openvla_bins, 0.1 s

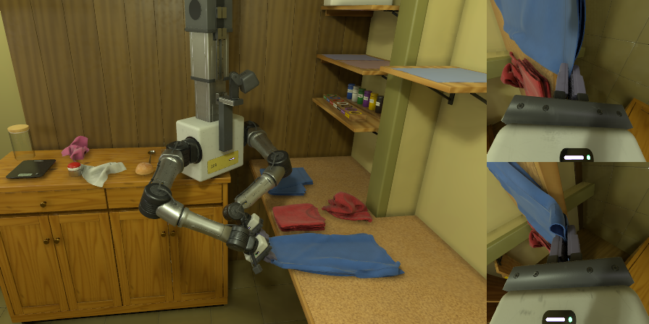R 108 366 1365, 73 52 44, -65 74 20, 5. L 89 315 1483, 75 64 14, -65 69 30, 5. Base. Camera 891, 2 -92 -39

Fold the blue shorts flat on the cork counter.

128 128 128 128 128 128 5 128 128 128 128 128 128 0 121 119 128
